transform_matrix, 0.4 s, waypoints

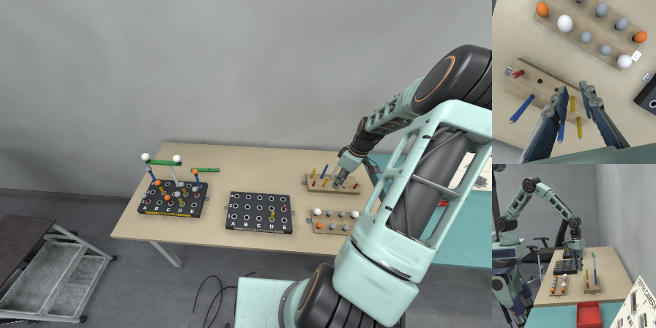R 501 -218 117, -1 1 -100, -70 72 1, 25. Base. Camera -1 141 758, 67 5 -74, 7 -100 0
matrix: -0.718 -0.696 -0.009 0.501 -0.696 0.718 0.008 -0.218 0.001 0.012 -1.000 0.117; gripper: 0.025
base: 0.000 0.000 0.000

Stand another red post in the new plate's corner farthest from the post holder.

matrix: -0.718 -0.696 -0.004 0.550 -0.696 0.718 0.002 -0.338 0.001 0.004 -1.000 0.091
